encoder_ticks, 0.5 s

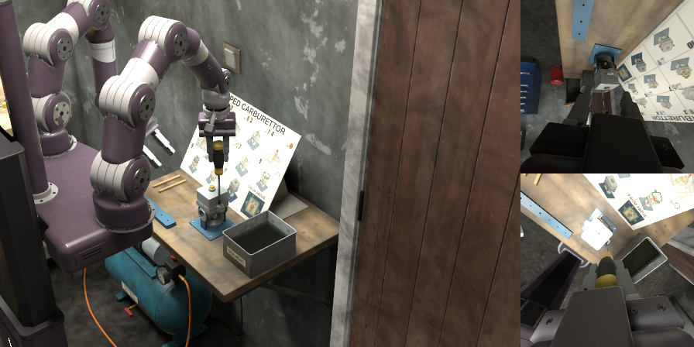R joints -22 17 28 93 0 40 -30, 422 -41 261, 0 0 -100, 79 -61 0, 30. L joints 24 19 46 115 -86 -46 162, 361 145 190, 34 -64 -69, 94 25 23, 50. Torso joints 856. Base. Camera -500 -1341 1255, 53 64 -55, 77 -63 0
1796,2246,2370,3111,2049,2509,1701,30,2317,2262,2574,3356,1074,1520,3886,50,856,0,0,2048

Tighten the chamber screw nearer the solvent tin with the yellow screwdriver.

1797,2260,2375,3105,2047,2499,1953,0,2315,2264,2572,3355,1073,1520,3889,50,856,0,0,2048
